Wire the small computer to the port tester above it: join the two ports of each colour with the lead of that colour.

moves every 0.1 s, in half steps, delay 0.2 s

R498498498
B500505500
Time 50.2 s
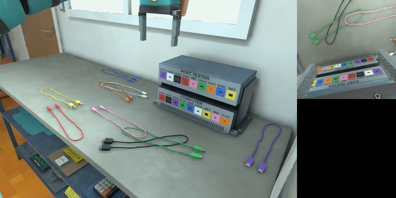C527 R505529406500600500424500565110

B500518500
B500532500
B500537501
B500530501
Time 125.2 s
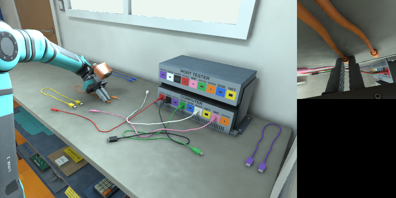C527 R449611463563558449563501578009

R500478498
R500460498
R500450498
R500444498
R500448498
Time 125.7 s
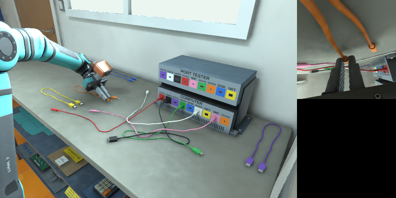C527 R449606463563559449562501578009

R500462496
hold
hold
hold
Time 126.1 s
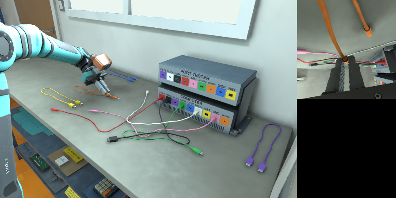C527 R449600463563559449562501578009

hold
R510474483507490507500
R524452467512482516500
R548432437520466531500
R567430416527454542500
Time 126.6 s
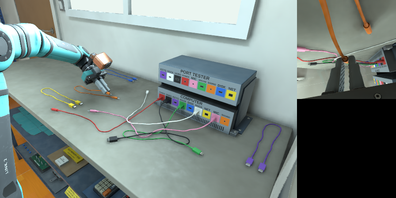C527 R451597462563562453559501581009

R583434402528444550500
R592438397526440552500
R603444398517436544500
R613446401512432534500
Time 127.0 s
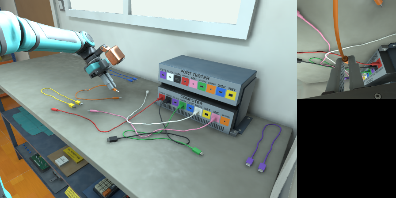C527 R463586447553582479534502594009

R625450407506430519500
R634450410503430508500
R643454417502430496500
R651456420504430486500
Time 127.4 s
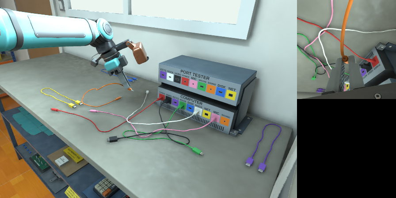C527 R483578432542591502496500600009

R653466424507434479500
R653474424509438475500
R648490426511444475500
R646504428513450473500
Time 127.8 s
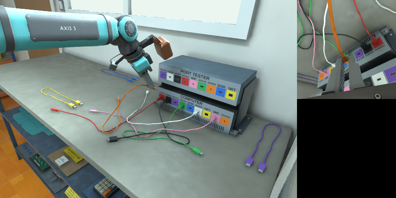C527 R507572420545587521458499591009

R642524427515456474500
R636540426517464474500
R632558426519472474500
R626570429519478476500
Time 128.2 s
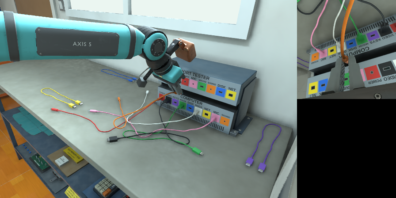C527 R531575409547578541435499576009

R619578436519484478500
R609578447519488480500
R595574464516490482500
R583568480512492485500
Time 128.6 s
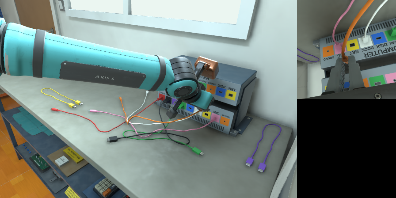C527 R553589398551565556426499568009

R563556496507494489500
R545542508
R523524509
R509510505
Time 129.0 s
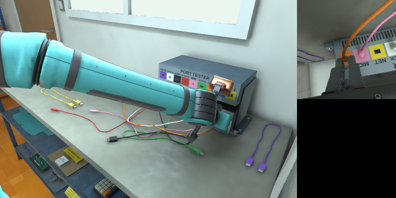C527 R563598397552560561424500565009

hold
hold
hold
hold
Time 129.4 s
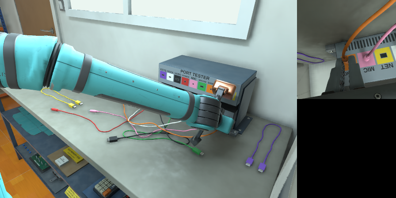C527 R565600398553559561424500565009

R498496502
R496496501
R496496501
hold
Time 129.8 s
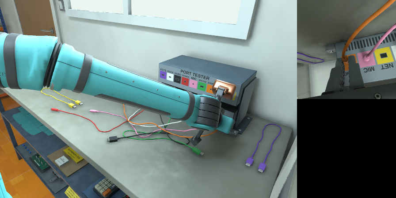C527 R565599398553559561424500565009

hold
R500496502
R501496504
R503496506
R503498508
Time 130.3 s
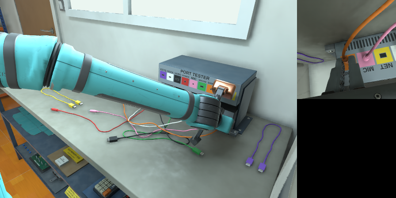C527 R565599399553559561424500565009

R507498511
R508498513502500500500
R507498511
hold
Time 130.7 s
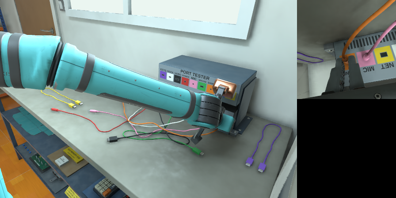C527 R566599400552559561424500565009

R501498504
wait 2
R507498509
R512498516
R516498520
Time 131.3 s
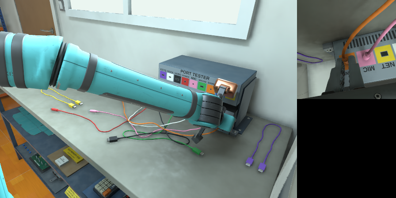C527 R566599401552559561424500565009

R516498520
R516498520
hold
R509498511
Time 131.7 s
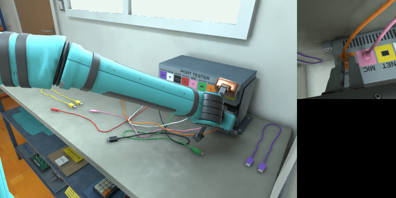C527 R568599402552560561424500565009

hold
hold
hold
hold
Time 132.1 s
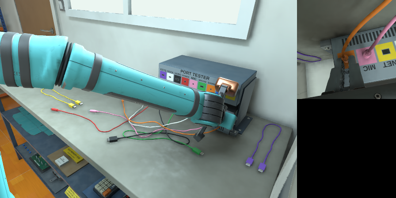C527 R568599403553557562424500565009

R501502504
R498502500
R496502498
R495502495
